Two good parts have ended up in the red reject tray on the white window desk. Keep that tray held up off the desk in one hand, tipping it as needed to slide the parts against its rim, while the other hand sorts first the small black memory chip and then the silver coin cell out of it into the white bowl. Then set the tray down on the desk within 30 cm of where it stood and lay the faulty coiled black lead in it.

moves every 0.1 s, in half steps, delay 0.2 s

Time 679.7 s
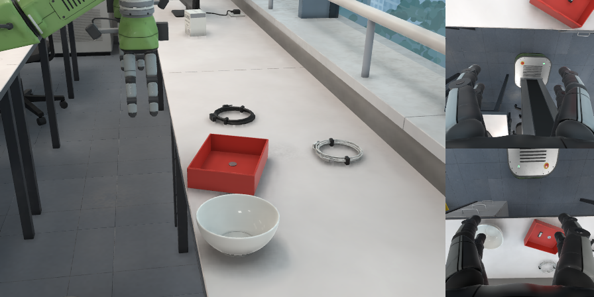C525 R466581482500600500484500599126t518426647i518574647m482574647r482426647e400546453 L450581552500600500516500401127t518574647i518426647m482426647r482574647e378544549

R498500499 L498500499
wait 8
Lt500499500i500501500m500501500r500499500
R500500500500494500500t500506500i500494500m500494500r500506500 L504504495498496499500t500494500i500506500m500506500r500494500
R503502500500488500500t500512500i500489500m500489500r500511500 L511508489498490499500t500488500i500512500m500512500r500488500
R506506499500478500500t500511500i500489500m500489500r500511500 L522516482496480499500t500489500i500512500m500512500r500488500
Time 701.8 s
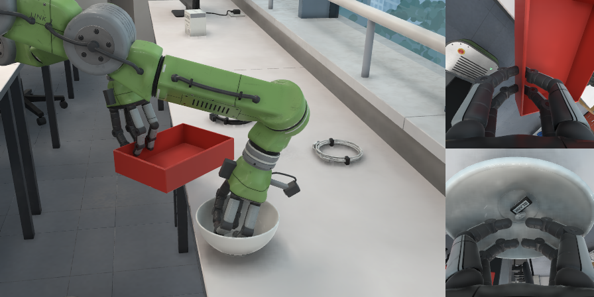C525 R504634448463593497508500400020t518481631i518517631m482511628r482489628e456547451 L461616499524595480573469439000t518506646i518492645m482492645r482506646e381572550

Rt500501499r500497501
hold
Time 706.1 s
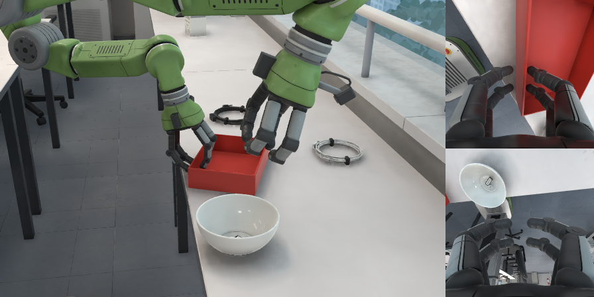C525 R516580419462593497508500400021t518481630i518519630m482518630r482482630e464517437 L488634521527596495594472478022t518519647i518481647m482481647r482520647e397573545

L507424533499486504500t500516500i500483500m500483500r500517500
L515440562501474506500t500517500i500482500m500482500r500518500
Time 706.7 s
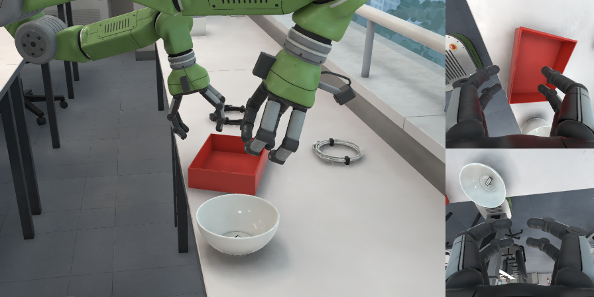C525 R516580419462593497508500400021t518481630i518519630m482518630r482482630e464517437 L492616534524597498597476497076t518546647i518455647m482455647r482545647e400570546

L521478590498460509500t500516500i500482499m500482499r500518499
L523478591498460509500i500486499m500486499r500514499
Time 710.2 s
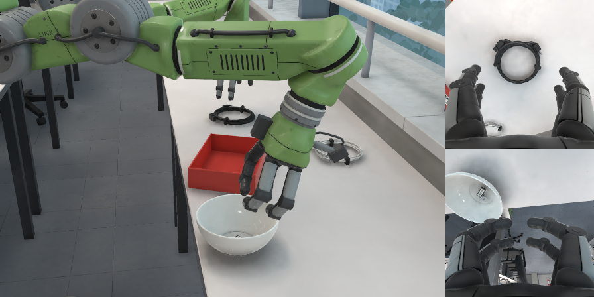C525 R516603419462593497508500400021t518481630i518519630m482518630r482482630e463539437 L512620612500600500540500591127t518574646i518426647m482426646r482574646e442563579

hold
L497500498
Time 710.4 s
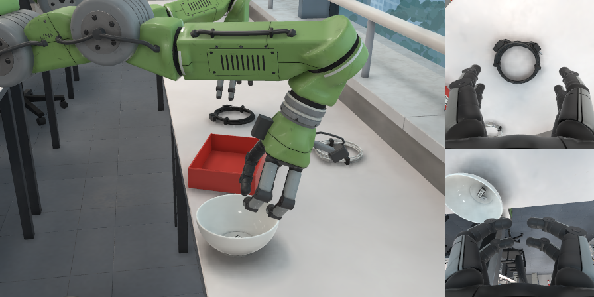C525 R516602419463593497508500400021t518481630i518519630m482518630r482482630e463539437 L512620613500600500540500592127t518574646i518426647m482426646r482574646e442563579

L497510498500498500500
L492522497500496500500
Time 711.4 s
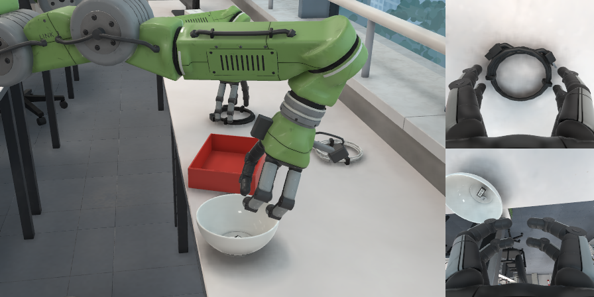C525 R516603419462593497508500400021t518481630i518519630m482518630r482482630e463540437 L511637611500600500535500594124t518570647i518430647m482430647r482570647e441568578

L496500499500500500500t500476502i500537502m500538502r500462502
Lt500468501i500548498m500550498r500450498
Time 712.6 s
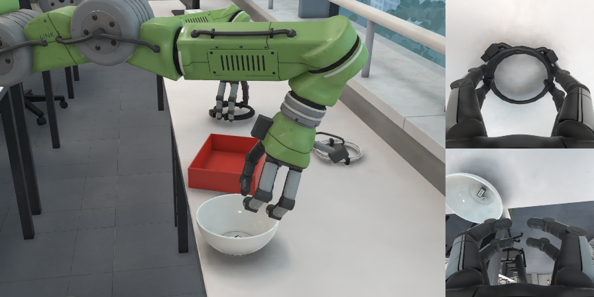C525 R516603419462593497508500400021t518481630i518519630m482518630r482482630e463540437 L511635612500600500535500594104t519560648i518440649m482438648r482562648e440568578

L495456412499496502500
L496482395499496502500t499476501i500538500m500542500r500459500
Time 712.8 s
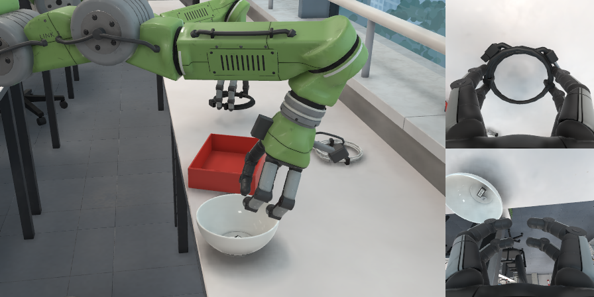C525 R516603419462593497508500400021t518481630i518519630m482518630r482482630e463540437 L510625609501600500535499594104t519560648i518440649m482438648r482562648e440568576

L496498385499496502500
L496498385499496502500
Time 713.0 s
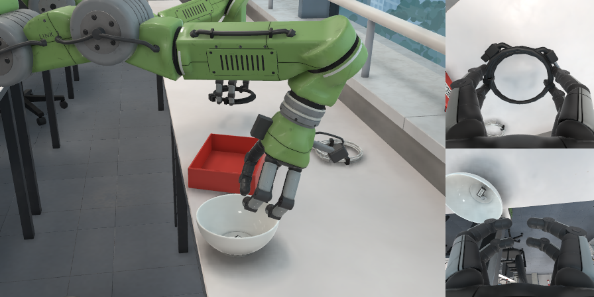C525 R516603419462593497508500400021t518481630i518519630m482518630r482482630e463540437 L510620601501600500534499594105t519560648i518440649m482437648r482562648e439569572

L495498387499494502500
L495498387
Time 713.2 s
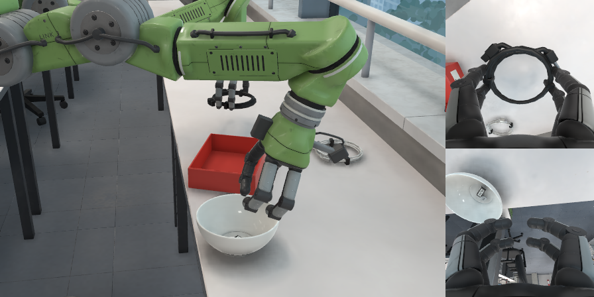C525 R516603419462593497508500400021t518481630i518519630m482518630r482482630e463540437 L510620590501600501532499595105t519560648i518440649m482437648r482562648e437572567

L495498387500496500500
L495498387499494502500
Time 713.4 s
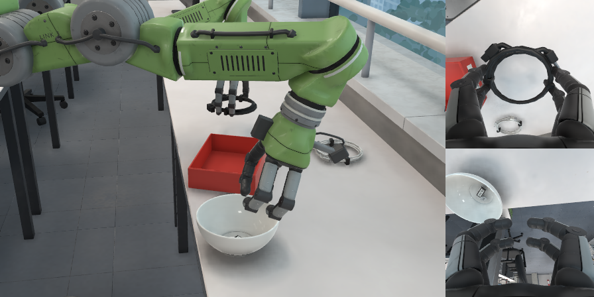C525 R516603419462593497508500400021t518481630i518519630m482518630r482482630e463540437 L510620578500600500530499595105t519560648i518440649m482437648r482562648e436574561

L495500387
L495498389497496500500
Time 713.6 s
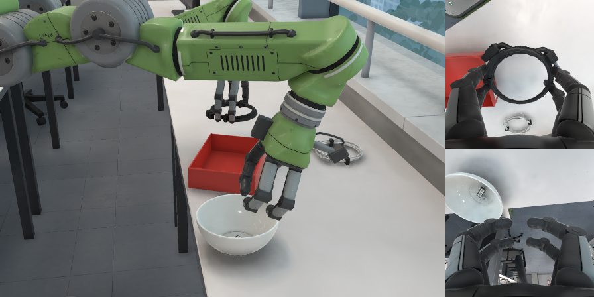C525 R516603419462593497508500400021t518481630i518519630m482518630r482482630e463540437 L509620566500600501529499596105t519560648i518440649m482437648r482562648e434575556

L493498388498496499500
L494500391498494499500
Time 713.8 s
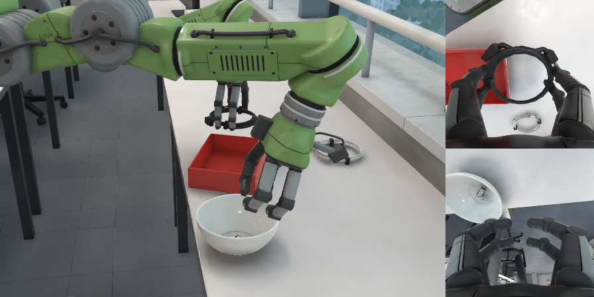C525 R516603419462593497508500400021t518481630i518519630m482518630r482482630e463540437 L509620555500600501527499596105t519560648i518440649m482437648r482562648e434576551

L494508397
L496518408497496500500
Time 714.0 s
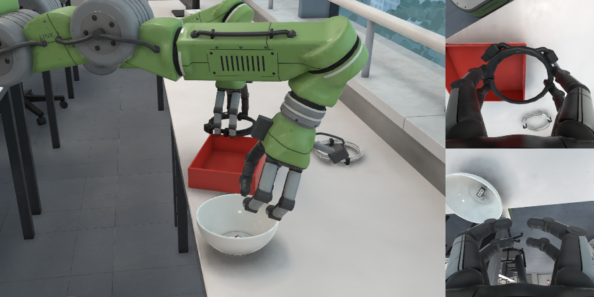C525 R516603419462593497508500400021t518481630i518519630m482518630r482482630e463540437 L509620543500600501525499597105t519560648i518440649m482437648r482562648e434577546

L497542442
L496564476
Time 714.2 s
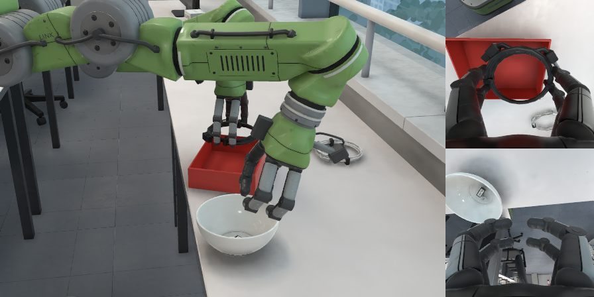C525 R516603419462593497508500400021t518481630i518519630m482518630r482482630e463540437 L508620532500600501524499597105t519560648i518440649m482437648r482562648e434577542

L497566498
L498554503
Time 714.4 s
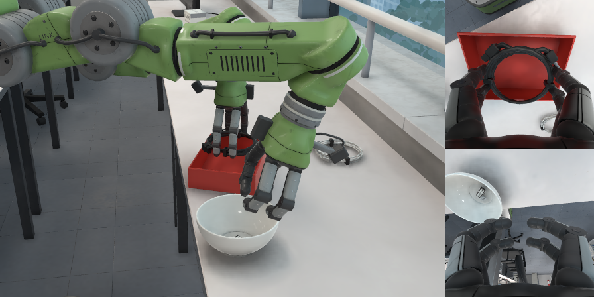C525 R516603418462593497508500400021t518481630i518519630m482518630r482482630e463540437 L508624525500600500523500597105t519560648i518440649m482437648r482562648e434578539

L499536504
L496526505t499482502i501529502m501532502r501469502
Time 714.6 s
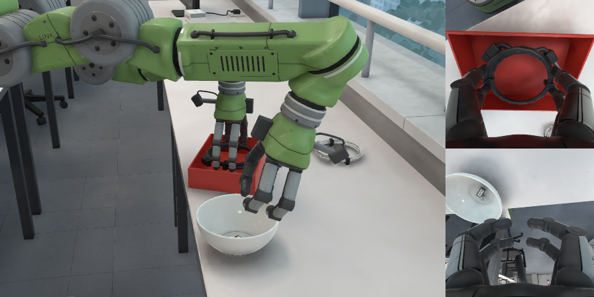C525 R516603418462593497508500400021t518481630i518519630m482518630r482482630e463540437 L508630524499600500523500597105t519560648i518440649m482437648r482562648e433580539

L498512503t500494501i500510502m500511502r500490502
Lt500501500i500499500m500499500r500501500
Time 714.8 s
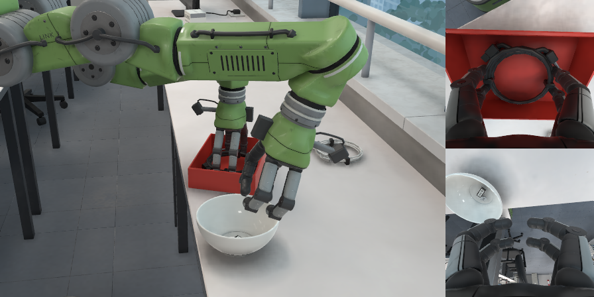C525 R516603419462593497508500400021t518481630i518519630m482518630r482482630e463540437 L508636524499600500523500597105t519560648i518440649m482437648r482562648e433581539

Lt500501500i500499500m500499500r500501500
Lt500501500i500499500m500498500r500501500
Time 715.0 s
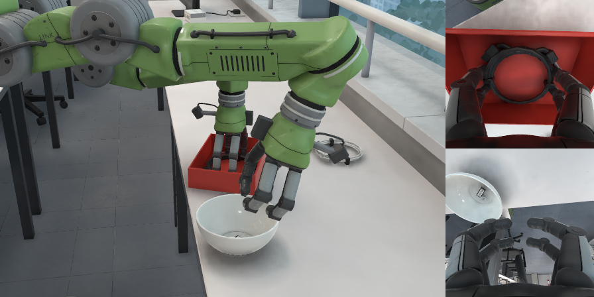C525 R516603419462593497508500400021t518481630i518519630m482518630r482482630e463540437 L508638524500600500523500597106t519561648i518439649m482437648r482562648e432581539

Lt500502500i500498500r500502500
Lt500507500i500494500m500495500r500506500
Lt500510499i500492499m500493500r500507500
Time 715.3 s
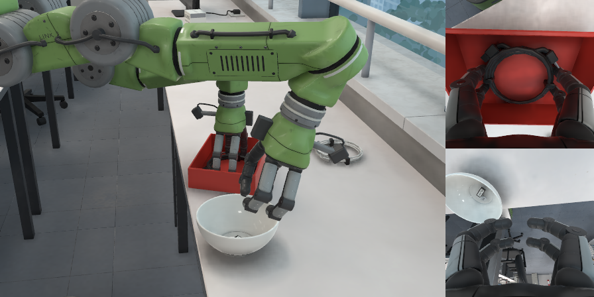C525 R516603419462593497508500400021t518481630i518519630m482518630r482482630e463540437 L508638524500600500523500597110t519563648i518437649m482434647r482565648e432581539

L497498500i500493499
Lm500498499r500502499
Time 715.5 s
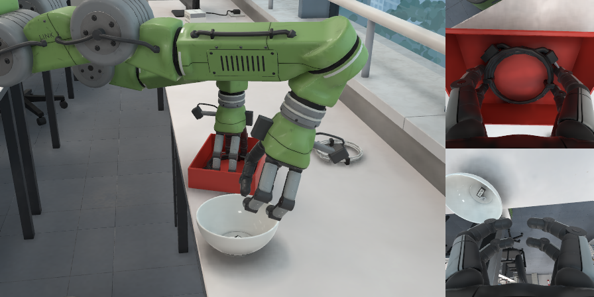C525 R516603419462593497508500400021t518481630i518519630m482518630r482482630e463540437 L508638524500600500523500597119t519568648i518433649m482431647r482569648e432581539

Li500498499
Li500499499m500500499r500501499
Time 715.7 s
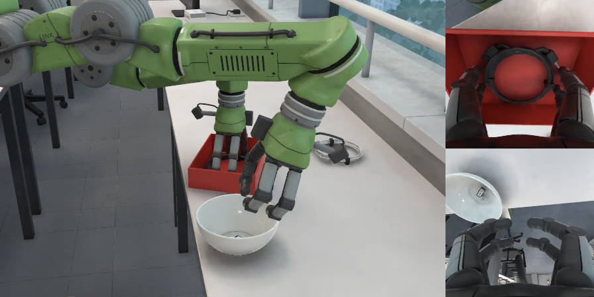C525 R516603419462593497508500400021t518481630i518519630m482518630r482482630e463540437 L508638524500600500523500597127t519572647i518430648m482427647r482572648e432581539

hold
Lm500499500
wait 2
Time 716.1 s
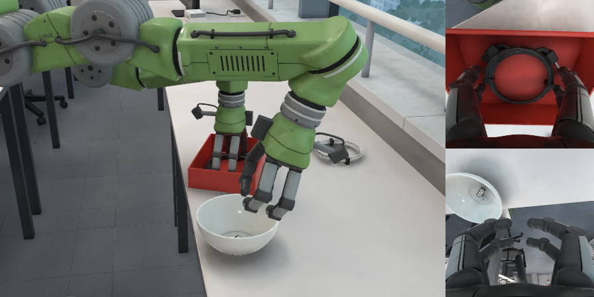C525 R516603419462593497508500400021t518481630i518519630m482518630r482482630e463540437 L508638524500600500523500597127t519573647i518427647m482427647r482572647e432581539

hold
hold
L498498503
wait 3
L497490500
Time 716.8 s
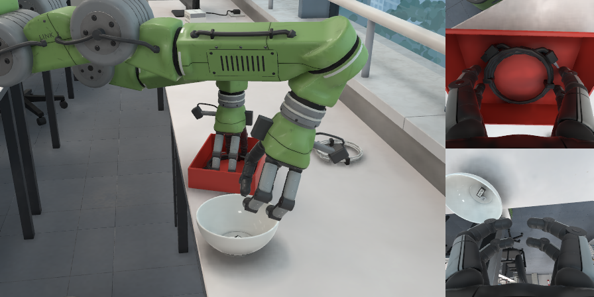C525 R516603419462593497508500400021t518481630i518519630m482518630r482482630e463540437 L508638524500600500523500597127t519573647i518427647m482427647r482572647e432581539

L497476500
L499454502
L498434503
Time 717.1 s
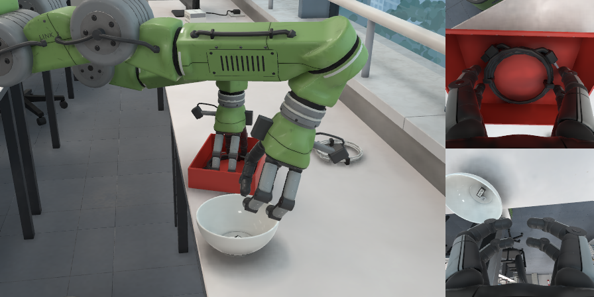C525 R516603419462593497508500400021t518481630i518519630m482518630r482482630e463540437 L508637524500600500523500597127t519573647i518427647m482427647r482572647e432581539

L494414511
L491406521502500501500
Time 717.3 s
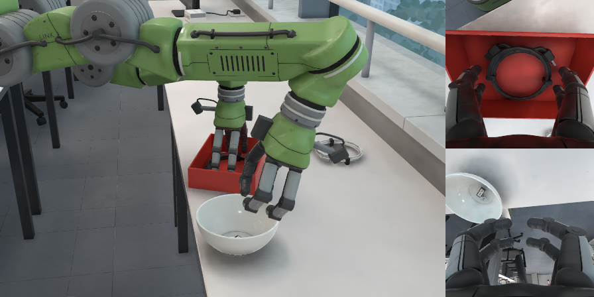C525 R516603419462593497508500400021t518481630i518519630m482518630r482482630e463540437 L508633524500600500523500597127t519573647i518427647m482427647r482572647e432580539

L487406536
L483410548
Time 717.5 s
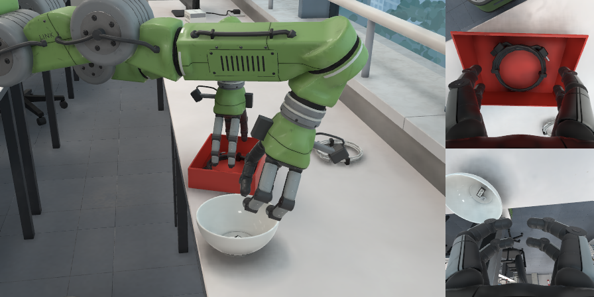C525 R516603419462593497508500400021t518481630i518519630m482518630r482482630e463540437 L508625525501600500523500597127t519573647i518427647m482427647r482572647e433579539

L480422548
L481432544
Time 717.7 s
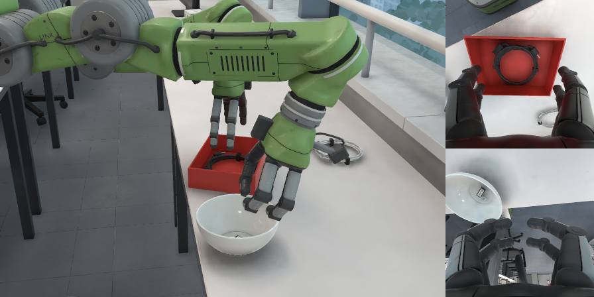C525 R516603419462593497508500400021t518481630i518519630m482518630r482482630e463540437 L507615528501600500523500597127t519573647i518427647m482427647r482572647e433576540

L485452532
L491470521
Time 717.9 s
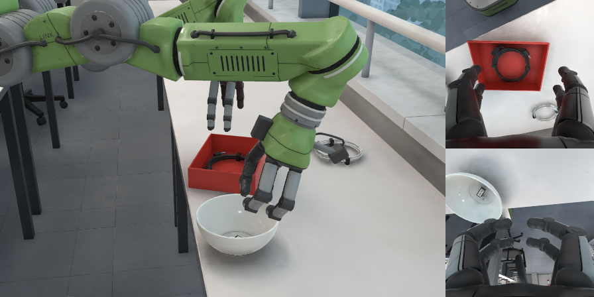C525 R516603419462593497508500400021t518481630i518519630m482518630r482482630e463540437 L505607533501600500523500597127t519573647i518427647m482427647r482572647e433572542

hold
L496494505500500500500
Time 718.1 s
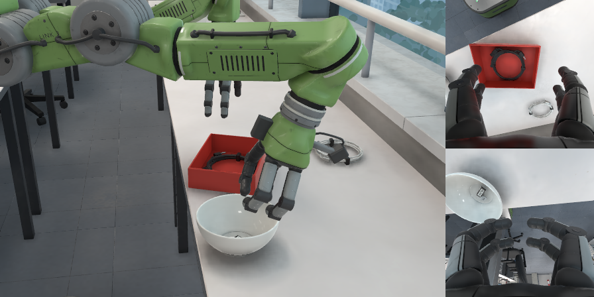C525 R516603419462593497508500400021t518481630i518519630m482518630r482482630e463540437 L504602536501600500523500597127t519573647i518427647m482427647r482572647e432567544

hold
L498498503
